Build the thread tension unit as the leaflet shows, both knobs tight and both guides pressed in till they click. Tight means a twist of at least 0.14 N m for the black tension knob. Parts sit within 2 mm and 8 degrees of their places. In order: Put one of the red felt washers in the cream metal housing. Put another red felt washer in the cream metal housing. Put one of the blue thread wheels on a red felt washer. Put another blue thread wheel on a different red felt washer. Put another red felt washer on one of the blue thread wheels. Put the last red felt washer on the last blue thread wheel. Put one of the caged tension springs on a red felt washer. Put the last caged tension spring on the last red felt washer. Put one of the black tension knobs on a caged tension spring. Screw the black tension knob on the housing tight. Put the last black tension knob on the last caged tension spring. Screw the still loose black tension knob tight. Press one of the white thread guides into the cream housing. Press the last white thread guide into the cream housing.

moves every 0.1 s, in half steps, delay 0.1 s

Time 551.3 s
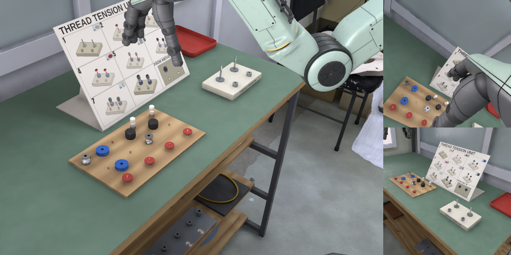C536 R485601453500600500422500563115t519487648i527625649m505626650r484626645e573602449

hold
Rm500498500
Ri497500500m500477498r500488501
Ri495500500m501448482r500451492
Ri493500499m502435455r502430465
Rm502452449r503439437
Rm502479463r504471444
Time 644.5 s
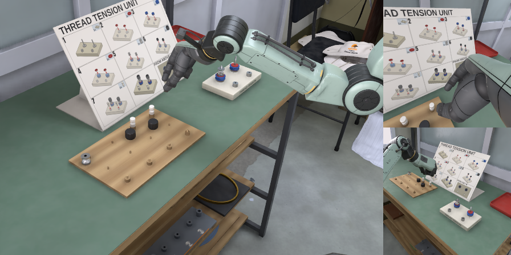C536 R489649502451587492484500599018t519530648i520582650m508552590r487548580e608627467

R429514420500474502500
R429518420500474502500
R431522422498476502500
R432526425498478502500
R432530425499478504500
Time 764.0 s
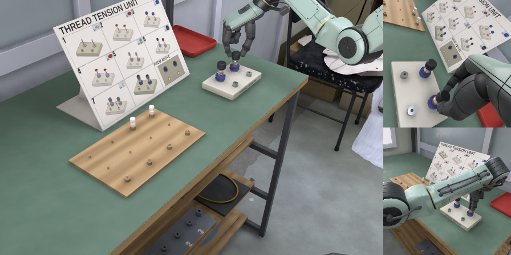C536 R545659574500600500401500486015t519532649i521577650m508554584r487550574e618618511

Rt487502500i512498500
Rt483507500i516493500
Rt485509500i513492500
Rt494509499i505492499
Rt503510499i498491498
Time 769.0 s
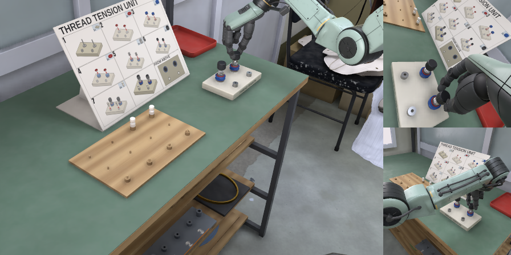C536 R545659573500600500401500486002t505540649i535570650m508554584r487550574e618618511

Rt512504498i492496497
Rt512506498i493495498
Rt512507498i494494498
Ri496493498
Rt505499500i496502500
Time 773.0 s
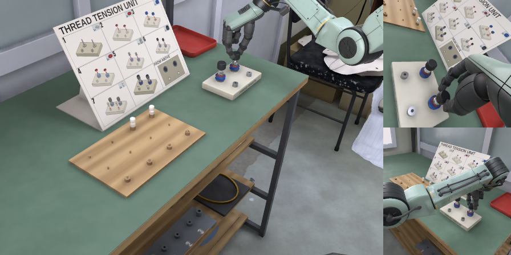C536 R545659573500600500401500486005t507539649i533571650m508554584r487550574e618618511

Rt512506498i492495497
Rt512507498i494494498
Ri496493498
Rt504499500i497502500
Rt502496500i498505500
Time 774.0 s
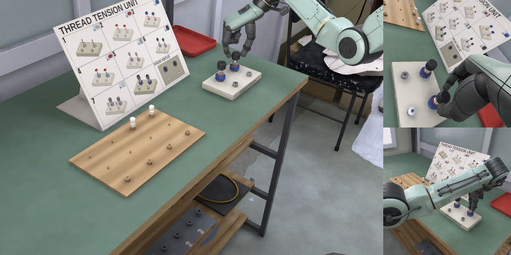C536 R545659573500600500401500486018t515530649i527580650m508554584r487550574e618618511

R500500500t494509499i505491499
Rt503510499i498491498
Rt508510499i494490498
Rt508505500i495493499
Rt508504500i496495499
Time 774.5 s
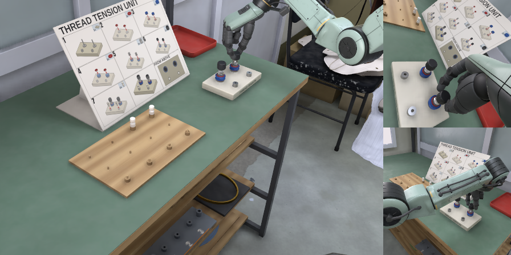C536 R545659573500600500401500486000t504542649i537568649m508554584r487550574e618618511

Rt508504500i495496498
Rt509503499i494496497
Rt511503499i493497498
Rt512504498i492496497
Rt512505498i492495498
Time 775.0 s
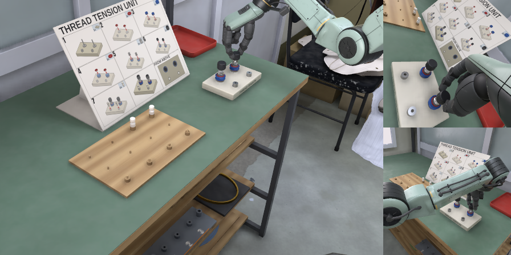C536 R545659573500600500401500486006t508538649i532572650m508554584r487550574e618618511

Rt512507498i493494498
Rt510508498i495493498
Rt506500500i497501500
Rt503497500i499504500
Rt502496500i500505500
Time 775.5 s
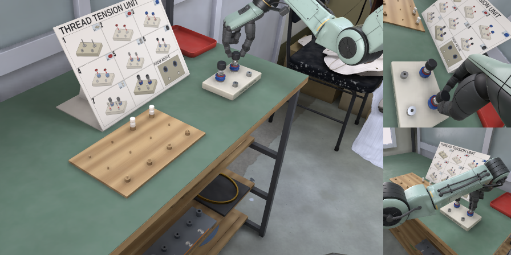C536 R545659574500600500401500486012t518533649i521576650m508554584r487550574e618618511

Rt498497500i504504500
Rt490500500i509500500
Rt484505500i515495500
Rt484509500i515492500
Rt491509500i509491500
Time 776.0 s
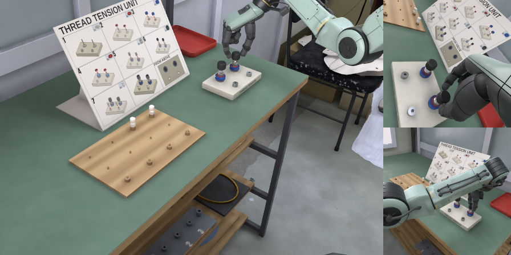C536 R545659573500600500401500486016t511531649i530579650m508554584r487550574e618618511

Rt499510499i501491499
Rt506510499i495490498
Rt508509499i494491498
Rt508504500i495495498
R500500500t508504500
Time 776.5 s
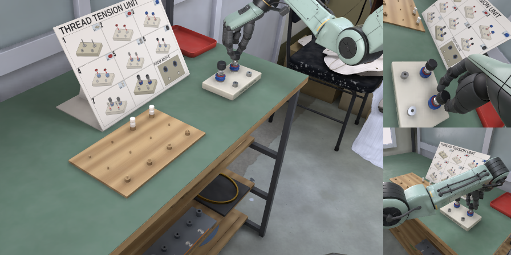C536 R545659573500600500401500486000t504542649i537568650m508554584r487550574e618618511

Rt509503500i494496498
Rt511503499i494496498
Rt512504499i493496498
Rt513505498i493495497
Rt512506498i493494497
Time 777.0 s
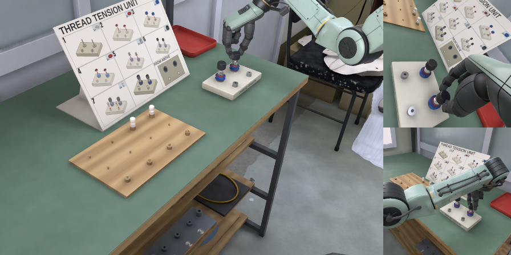C536 R545659573500600500401500486007t509537649i531573650m508554584r487550574e618618511

Rt511508498i494493498
Rt509509498i496492498
Rt504498500i497503500
Rt502495500i499505500
Rt500495500i501505500
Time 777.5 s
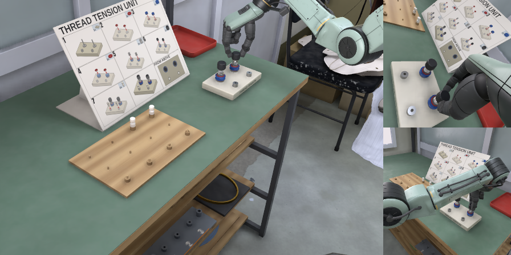C536 R545659574500600500401500486012t519534649i521576650m508554584r487550574e618618511

Rt494498500i507502500
Rt486503500i513497500
Rt483508500i516492500
Rt487510499i512491499
Rt496510499i504491499
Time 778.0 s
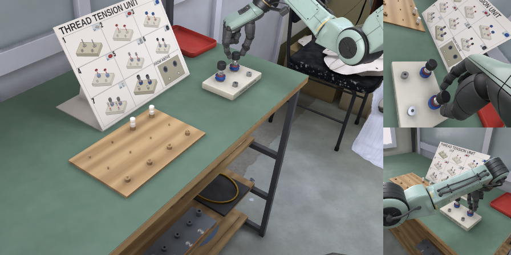C536 R545659573500600500401500486014t507532649i534577650m508554584r487550574e618618511

Rt504510499i497491498
Rt508510499i494491498
Rt508505500
Rt508504500i496495498
Rt509503500i495495498
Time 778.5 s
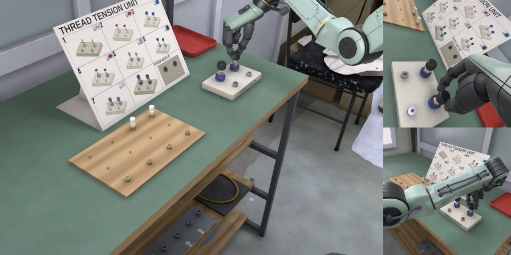C536 R545659573500600500401500486000t504542649i536569650m508554584r487550574e618618511

Rt510503499i494496498
Rt511503499i492496498
Rt512504499i492496498
Rt513506498i493495497
Rt512507498i494494497
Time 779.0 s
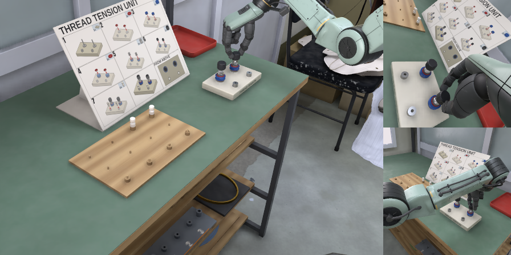C536 R545659573500600500401500486009t510536649i529574650m508554584r487550574e618618511

Rt510508498i496493498
Rt505499500i497501500
Rt503496500i499504500
Rt501495500i499505500
Rt496497500i504503500
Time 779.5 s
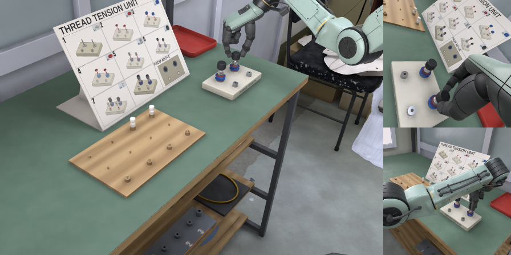C536 R545659574500600500401500486014t519532649i521577650m508554584r487550574e618618511

Rt489501500i511499500
Rt484506500i516494500
Rt485509500i515492500
R500500500t492509500i507492500
Rt501510499i499491499
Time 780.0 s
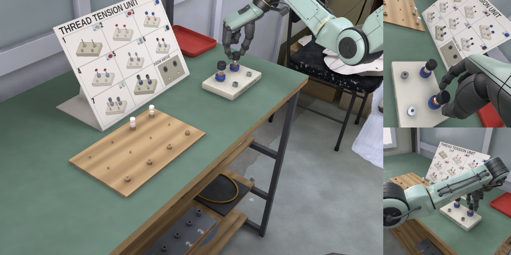C536 R545659573500600500401500486012t504534649i537575650m508554584r487550574e618618511

Rt507510499i494490498
Rt509507500
Rt508505500i496494498
Rt508504500i495495498
Rt509504499i494496498
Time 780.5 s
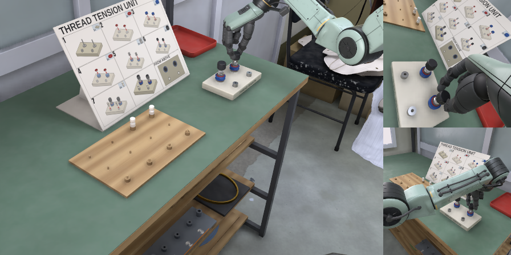C536 R545659573500600500401500486001t505541649i536569650m508554584r487550574e618618511

Rt511503499i493496498
Rt512504498i493496497
Rt513505498i493495497
Rt512507498i493494497
Rt511508498i494493498
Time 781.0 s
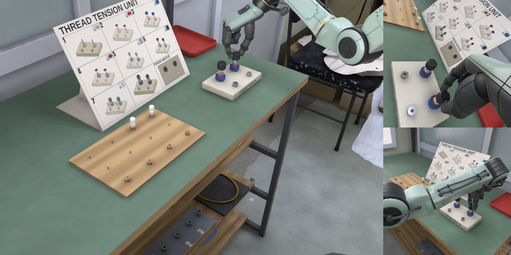C536 R545659573500600500401500486009t512536649i528574650m508554584r487550574e618618511

Rt506499500i496501500
Rt503497500i498503500
Rt502495500i500505500
Rt499497500i502504500
Rt492499500i508501500
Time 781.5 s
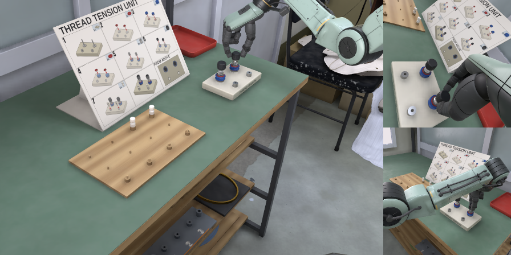C536 R545659573500600500401500486016t520531649i521578650m508554584r487550574e618618511

Rt485504500i514496500
Rt483508500i516492500
Rt488510500i510491500
Rt497510499i502491499
Rt506511499i496490498
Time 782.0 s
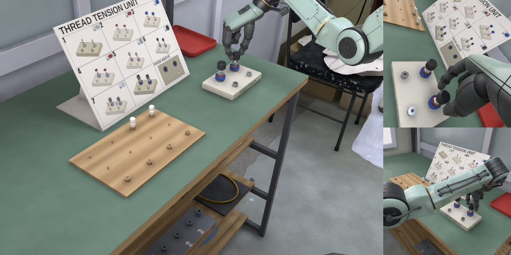C536 R545659573500600500401500486009t502536649i539574650m508554584r487550574e618618511

Rt508510499i494490498
Rt508505500i495494499
Rt508504500i495495498
Rt510503499i495496497
Rt511503499i494496497
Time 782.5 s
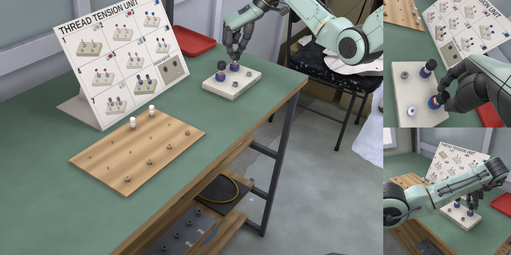C536 R545659573500600500401500486001t504541649i535569650m508554584r487550574e618618511

Rt512503499i493496498
Rt512504499i492495498
Rt512506498i493494498
Rt511507498i494493498
Rt510508498i496493498
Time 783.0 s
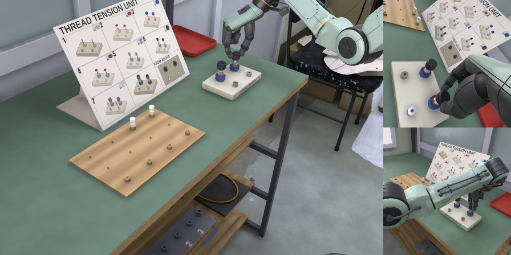C536 R545659573500600500401500486010t513535649i526575650m508554584r487550574e618618511

Rt505499500i497502500
Rt504496500i499505500
Rt502495500
Rt495498500i505503500
Rt487502500i512498500
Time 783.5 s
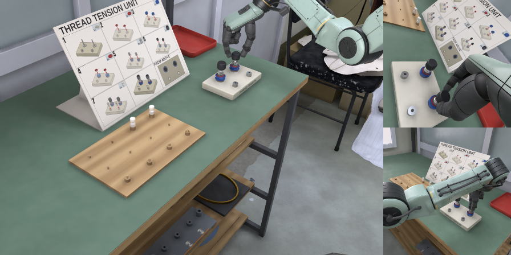C536 R545659573500600500401500486017t520531649i521579650m508554584r487550574e618618511

Rt483507500i516494500
Rt486509499i514492499
R500500500t494509499i506491499
Rt502510499i498491498
Rt507510500i494490498
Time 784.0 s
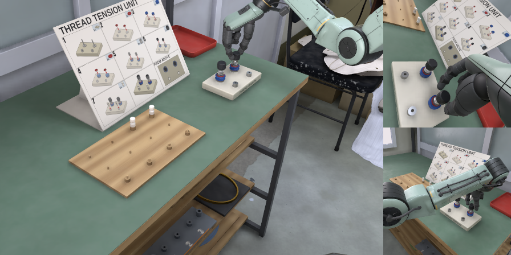C536 R545659573500600500401500486006t501538649i540572650m508554584r487550574e618618511

Rt509506501
Ri496494499
Rt507504500
Rt507504499i496495498
Rt508504499i496495498
Ri496495498
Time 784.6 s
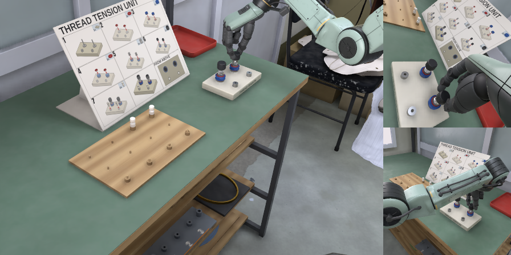C536 R545659573500600500401500486001t504541649i536569650m508554584r487550574e618618511

Rt509504500i496496498
Ri496496498
Rt509504500
Rt503498500i499502500
Rt501495500i502504500
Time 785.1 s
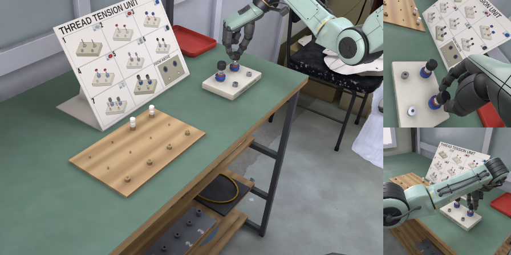C536 R545659573500600500401500486004t505540648i532571650m508554584r487550574e618618511

Rt500495500i503505500
Rt498497501i503503500
Rt497500500i504500500
Rt495503500i504497500
Rt495504500i504496500
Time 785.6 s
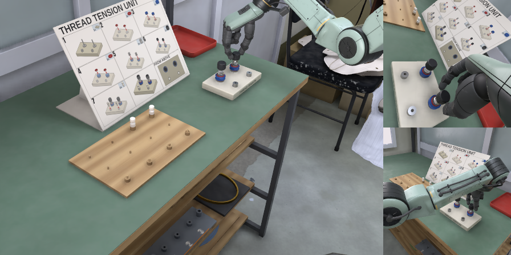C536 R545659573500600500401500486011t504534649i536576650m508554584r487550574e618618511

Rt498505500i501495500
Rt504507500i498494499
Rt508509499i495491498
Rt508509500i494491498
Rt507504500i495494498
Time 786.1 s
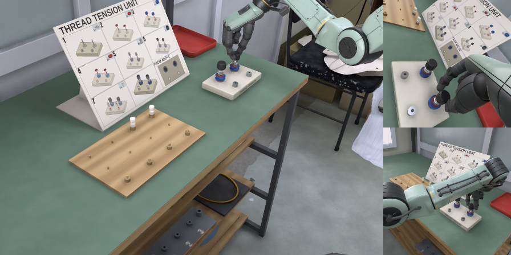C536 R545659573500600500401500486000t503542649i538569650m508554584r487550574e618618511

Rt507504500
hold
Rt507504500i497495498
Rt508504500
Ri497495498
hold
Ri497495498
hold
Rt500498500i501502500
Rt498496500i503504500
Rt498496500
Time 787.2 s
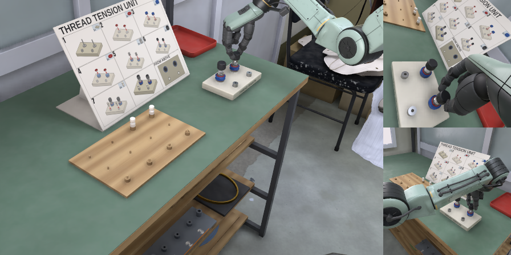C536 R545659573500600500401500486003t504540649i534571650m508554584r487550574e618618511

Rt497498500i503501500
Rt498500500i503499500
Rt498502500i503498500
Rt499503500i501497500
Rt502505500i498496499
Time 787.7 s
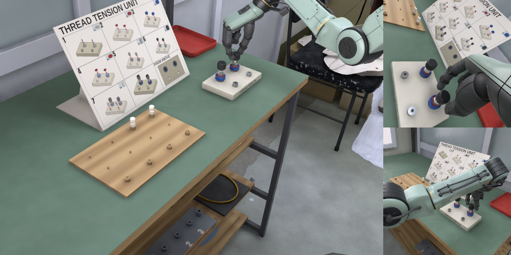C536 R545659573500600500401500486007t501537649i540573650m508554584r487550574e618618511

Rt506507500i495493499
Rt508509500i494491498
Rt508505500i495494499
hold
hold
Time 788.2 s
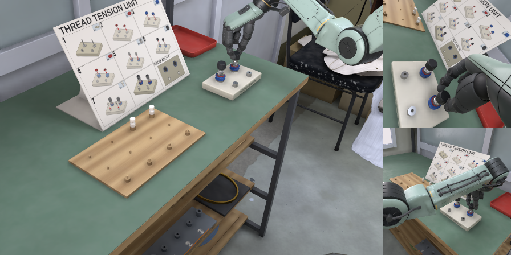C536 R545659573500600500401500486001t504542649i536569650m508554584r487550574e618618511

hold
hold
Rt507505500
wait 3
Rt505506500
Rt501502500i500498499
Rt497498500i503502500
Rt497496500i503504500
Rt502493500i499507500
Rt509491500i491508500
Rt516491500i486508500
